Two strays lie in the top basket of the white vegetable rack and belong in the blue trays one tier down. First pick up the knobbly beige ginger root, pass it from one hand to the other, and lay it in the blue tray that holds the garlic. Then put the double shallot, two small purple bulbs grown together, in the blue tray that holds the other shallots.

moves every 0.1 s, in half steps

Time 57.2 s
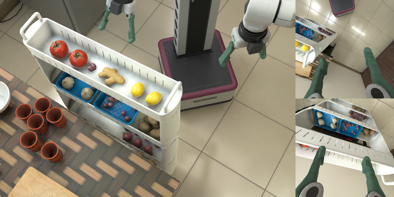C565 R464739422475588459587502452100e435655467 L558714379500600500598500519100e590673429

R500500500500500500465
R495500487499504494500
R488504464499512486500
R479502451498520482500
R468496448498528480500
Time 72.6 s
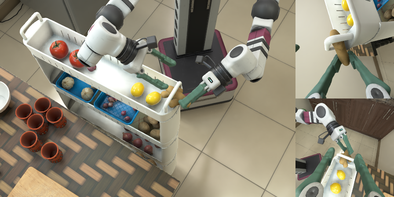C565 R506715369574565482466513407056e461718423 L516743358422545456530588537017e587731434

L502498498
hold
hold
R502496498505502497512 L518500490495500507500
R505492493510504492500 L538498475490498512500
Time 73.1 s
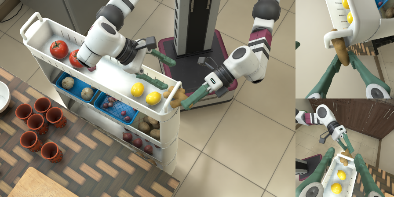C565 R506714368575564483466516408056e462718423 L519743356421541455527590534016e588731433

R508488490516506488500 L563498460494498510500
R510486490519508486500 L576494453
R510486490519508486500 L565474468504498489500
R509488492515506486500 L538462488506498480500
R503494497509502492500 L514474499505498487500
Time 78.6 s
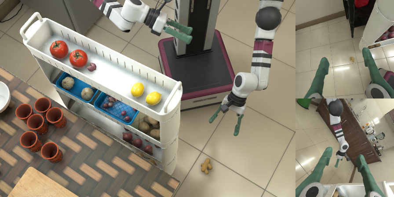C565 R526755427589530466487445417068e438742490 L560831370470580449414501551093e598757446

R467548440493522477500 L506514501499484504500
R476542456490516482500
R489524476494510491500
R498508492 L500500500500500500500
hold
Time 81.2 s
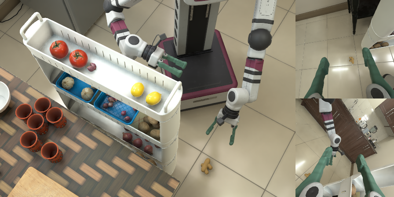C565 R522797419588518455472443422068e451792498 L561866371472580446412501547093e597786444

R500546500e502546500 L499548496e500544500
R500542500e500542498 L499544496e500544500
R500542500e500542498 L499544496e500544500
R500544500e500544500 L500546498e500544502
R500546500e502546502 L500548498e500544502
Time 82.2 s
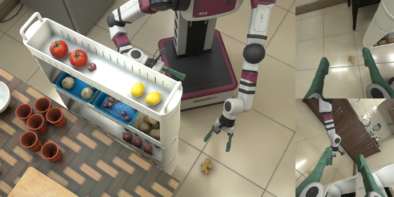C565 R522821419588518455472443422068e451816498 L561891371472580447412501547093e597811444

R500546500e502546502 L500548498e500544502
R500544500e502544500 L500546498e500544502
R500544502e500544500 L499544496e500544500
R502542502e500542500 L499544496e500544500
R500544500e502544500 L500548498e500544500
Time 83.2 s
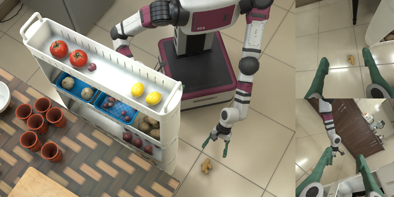C565 R522846419588518455472443422068e451842498 L561916371472580446412501547093e597836444

R500544500e500544500 L500546498e500544502
R500546500e502546502 L500548498e500544502
R500544500e500544500 L500546498e500544502
R500538500e498540498 L500540498e503548503
R500532500e493534497 L500534498e506564517
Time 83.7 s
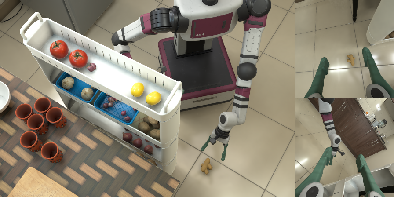C565 R522858419588518455472443422068e451854498 L561928370472580447412500547093e597848445

R500526500e493528497 L500528500e506558519
R500520500e498522500 L500520500e502534508
R500514502e502514502 L500512500e500514502
R500508502e502508502 L500506500e500506500
hold
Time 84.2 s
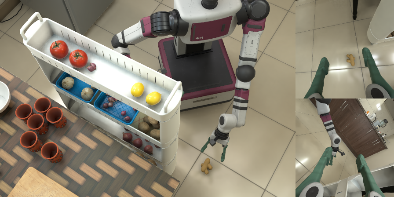C565 R522862419588518456472443422068e450858498 L561932370472580447412500547093e598857447

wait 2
R500504500 L500504502e500504500
R500512500e502512500 L500512502e500512500
R500524500e500524500 L500524500e500524500
R500534498e500534498 L500534500e500534500
R500542498e502542500 L500544498e497522484
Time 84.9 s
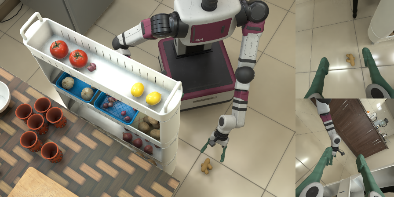C565 R522867419588518455472443422068e450863498 L561937370472580447412500547093e598862447

R500550500e507548503 L500552500e493518479
R500554500e507550505 L500552500e496530491
R500550500e505548503 L500548498e498540498
R500542502e500544500 L500546498e500544500
R500544502e500544500 L499548496e500544502
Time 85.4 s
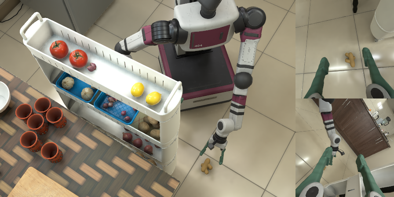C565 R522880419588518455472443422068e451877498 L561950371472580447412500547093e597871444

R500544500e500544500 L500546498e500544502
R500546500e502546500 L500548498e500544502
R500544500e502544500 L500546498e500544500
R500546500e502544500 L500548498e500544500
R500542500e500542498 L499544496e500544500
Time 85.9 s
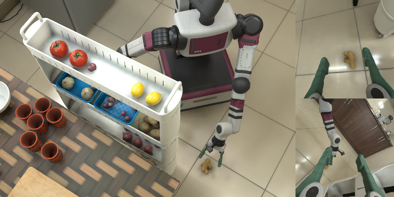C565 R522892419588518455472443422068e452889499 L561962371472580447412500547093e597883444

R500544500e502544500 L499546496e500544502
R500544500e500544500 L500546498e500544502
R500544500e500544500 L500548498e500544502
R500542500e500544500 L500546498e500544500
R500538500e498540498 L500540498e503550505
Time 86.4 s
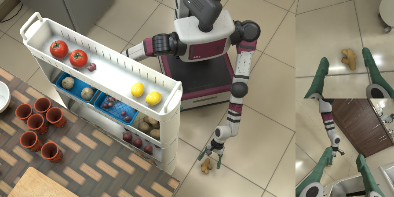C565 R522905419588518455472443422068e451902498 L561975371472580447412500547093e597896444

R500530500e491532496 L499530496e507566521
R500518500e495520497 L500518498e506548517
Le501516506
L500500502
hold
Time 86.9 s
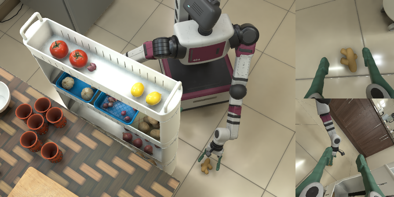C565 R522909419588518456472443422068e450906498 L561979370472580447412500547093e598905447

hold
hold
R500506500 L500506500e500502498
R500520500e502520500 L500520500e500516498
R500536500e502536502 L500536500e499526494
R500546500e504546501 L500548500e496520482
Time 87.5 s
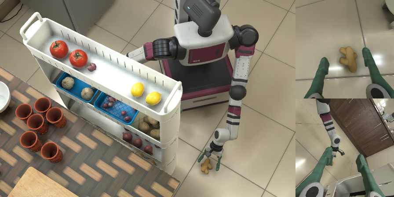C565 R522914419588518455472443422068e451911498 L561984371472580447412500547093e598908447

R500548500e504546501 L500546498e497526486
R500540500e498542498 L500540498e502552508
R500524500e495528497 L500526498e504554518
Le502526510
hold
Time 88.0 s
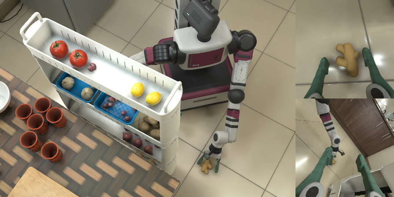C565 R522922419588518455472444422068e450919498 L561993370472580447412500547093e598918447

hold
R500502500
hold
L498502502500498502497
L494504501497492507500
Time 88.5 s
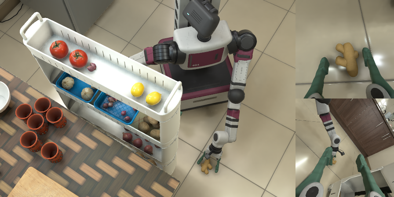C565 R522922419588518455472443422068e450919498 L561993370472579446411499546093e598918447

L494506501497488507500
L496504501499492504500e496496499
hold
L500500500
L500500502500502500460
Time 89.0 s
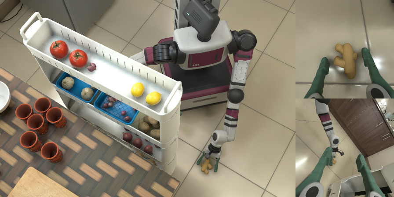C565 R522922419588518455472443422068e450919498 L560993370472578444409497542089e597918447

L500500500500500500460
L500500500500500500460
L500500500500500500460
L500502502500500500460
L500500500500500500490
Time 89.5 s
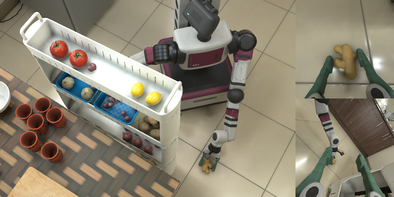C565 R522923419588518455472443422068e450919498 L560994371472578444409497542064e597918448

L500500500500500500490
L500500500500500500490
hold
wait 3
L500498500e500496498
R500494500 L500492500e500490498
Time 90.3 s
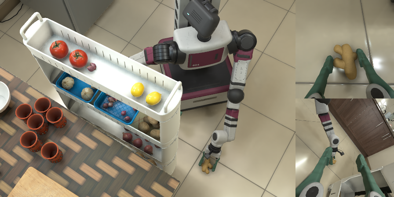C565 R522922419588518455472443422068e450919498 L560994371472578444409497542063e597918447

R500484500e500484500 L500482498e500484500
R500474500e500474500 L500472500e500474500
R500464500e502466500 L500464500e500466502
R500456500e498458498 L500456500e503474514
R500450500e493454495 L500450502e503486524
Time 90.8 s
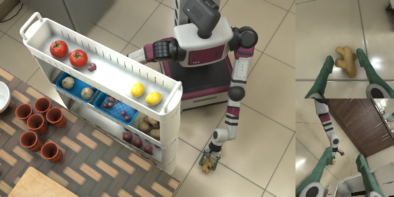C565 R522914419588518455472444422068e450911498 L560985370472578444409497542065e597911448

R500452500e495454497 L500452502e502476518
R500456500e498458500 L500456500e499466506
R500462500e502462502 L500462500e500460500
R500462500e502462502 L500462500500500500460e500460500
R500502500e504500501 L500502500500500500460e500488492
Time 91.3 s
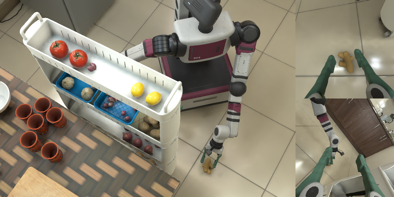C565 R522902419588518455472443422068e449899497 L560973370472578444409497542054e597902450

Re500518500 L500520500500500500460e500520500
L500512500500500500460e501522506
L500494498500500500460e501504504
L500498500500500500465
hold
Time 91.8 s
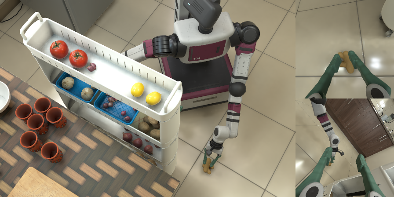C565 R522905419588518456472443422068e449902497 L560976370472578444409497542018e597905451

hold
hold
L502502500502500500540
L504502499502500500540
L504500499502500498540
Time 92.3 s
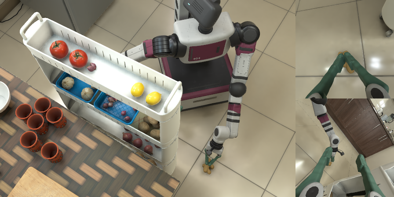C565 R522905419588518456472443422068e449902497 L560976370472578445409497542000e598905450

L504502499502498498540
L504502499502498500540
L506502499502500500540
L505500497502500498540
L504502499502500498540
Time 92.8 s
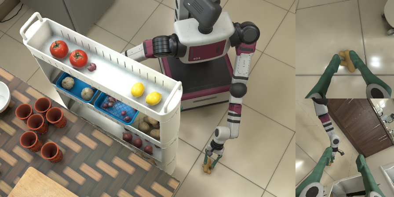C565 R522905419588518455472443422068e449902497 L562976370474580446409498541031e598903448

L504502499502500500540
L504502499500500500540
L502500500500500500540
L500500500500500500534
hold
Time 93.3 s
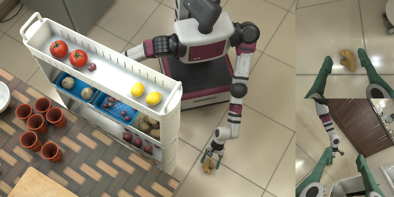C565 R522905419588518455472443422068e449902497 L562976370474580446409498541076e598902447

L500500500
hold
hold
R500508500e500508500 L500510500e499504496
R500526500e500526500 L500526500e499520496
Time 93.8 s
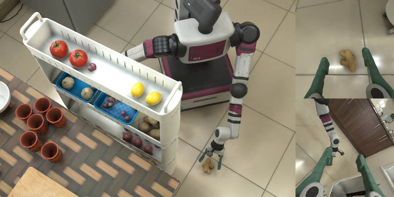C565 R522905419588518456472443422068e449902497 L562977370474580446409498541092e598902447

R500542500e502540502 L500542500e497524488
R500548500e505548503 L500550500e496518480
R500550500e507550503 L500550498e496528489
R500548500e504546501 L500548498e498540498
R500538500e495538497 L500540498e501548504
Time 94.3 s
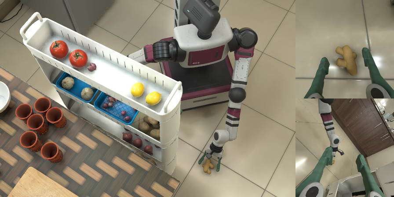C565 R522918419588518455472443422068e450915498 L562990370474580446409498541092e597910444

R500522500e490524494 L499524496e504558520
Le504536518
hold
hold
L500502502
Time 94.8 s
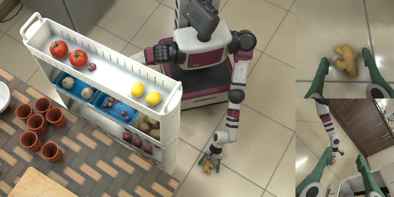C565 R522921419588518456472443422068e449918497 L562993370474580446409498541092e598918447

hold
L500502498498496500494
L499502494491488504500
L499502494487486505500
L500502498
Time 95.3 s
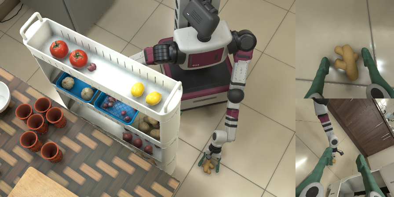C565 R522921419588518455472443422068e449918497 L562994369476577440406498535086e597920449

hold
hold
L498500500500500500476
hold
L500500500
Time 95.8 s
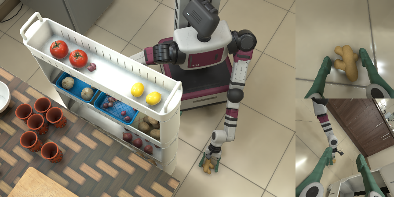C565 R522921419588518455472443422068e449918497 L562994369476576439406498534074e597920449

hold
hold
L500500500500500500497
hold
hold
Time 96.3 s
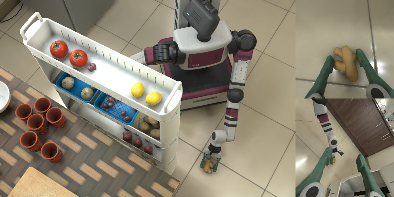C565 R522921419588518455472443422068e449918497 L562994369476576439406498534062e597920449

L503502503500504500490
L506500509500512500490
L509500514500522500490
L512502516500528500510
L512502518500532500500
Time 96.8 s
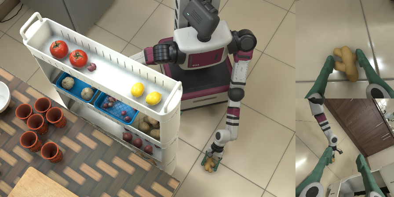C565 R522921419588518456472443422068e449918497 L563994371468576443412498548061e600924453

L512500520500532500500
L513500522500532500500
L512500520500534502490
L512500518500534502493
L512498518500532500500
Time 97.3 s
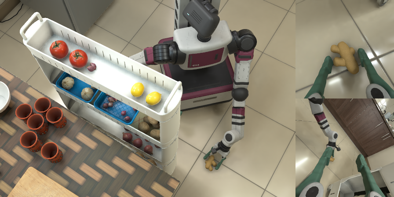C565 R522921419588518456472443422068e449918497 L567994377452576456431498572070e605925453

L509500512500520500500
L503500505
hold
hold
L514500507500500500507
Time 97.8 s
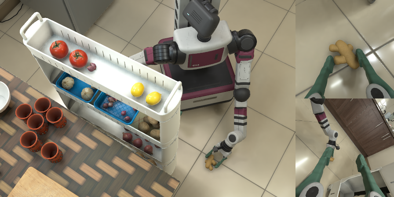C565 R522921419588518455472443422068e449918497 L568994378448576461438498578062e607924452

L525500513
L523500503
L516500488
L512500481
L513500483
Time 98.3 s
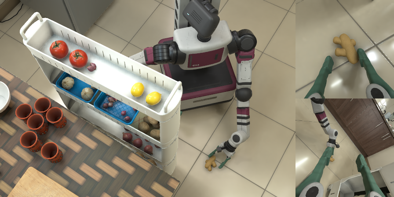C565 R522921419588518455472443422068e449918497 L573994378448576461438498578068e609923451

L513498483
L512498487500500500524
L502498498
L491498508
L489498515
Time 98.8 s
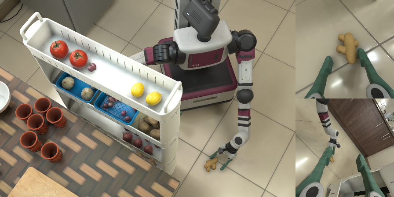C565 R522921419588518455472443422068e449918497 L574993376448576461438498578072e609920448

L491496514
L494496510
hold
hold
hold
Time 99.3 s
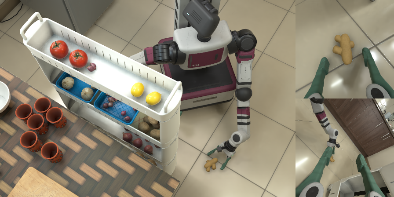C565 R522921419588518456472443422068e449918497 L573993378448576461438498578092e610925453

L492498493497496503500
L483496485493490508500
L475496481490486512500
L473494477488484513500
L475494481488486511500
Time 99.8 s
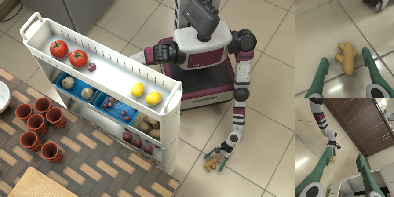C565 R522921419588518455472443422068e449918497 L567991374446568450430498572092e606924452

L480496484491488508500
L490500492495492505500
hold
hold
hold
hold
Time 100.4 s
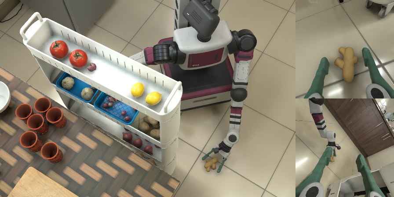C565 R522921419588518455472443422068e449918497 L565991372446564445427498568092e603924452

R500502500 L500502500
R500504500 L500504500e500502498
R500506500 L500506498e500508500
R500506500 L500508500e502510500
R500506500 L500506500e500508500
